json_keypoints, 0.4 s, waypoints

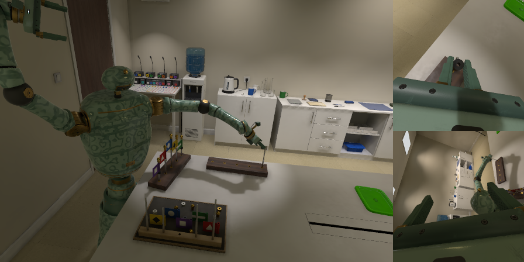R 207 -246 894, 25 95 -21, 46 -31 -84, 110. L 573 716 206, 37 64 -67, 87 -49 0, 21. Base. Camera 1275 -552 901, -66 63 -40, 68 73 3
{"right": {"points": [177.6, -359.2, 919.6, 177.8, -225.8, 948.5, 237.1, -265.7, 839.9]}, "left": {"points": [528.6, 638.8, 286.5, 590.3, 706.1, 205.9, 554.8, 726.3, 206.0]}, "base": [0.0, 0.0, 0.000]}

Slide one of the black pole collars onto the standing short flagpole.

{"right": {"points": [177.6, -359.5, 919.5, 177.8, -226.2, 948.5, 237.1, -266.0, 839.9]}, "left": {"points": [536.8, 656.5, 281.4, 589.6, 729.0, 201.1, 571.9, 739.1, 201.2]}, "base": [0.1, 0.0, 0.000]}
